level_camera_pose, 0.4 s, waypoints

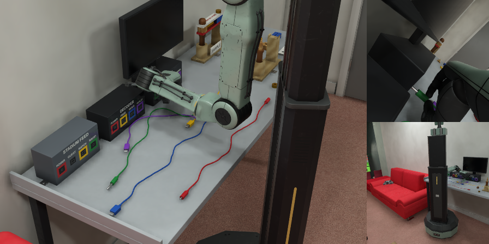R -53 1033 1715, 19 94 28, 36 -33 87, 0, tips 19 42 130, 25 64 131, 8 54 76, -14 51 67. Base. Camera 1073, 0 56 83, 100 0 0
R487758679519594528536467587000t500500500i500500500m500500500r500500500 B500500500

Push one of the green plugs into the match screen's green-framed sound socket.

R484758681519594528539467586000t508530480i506474480
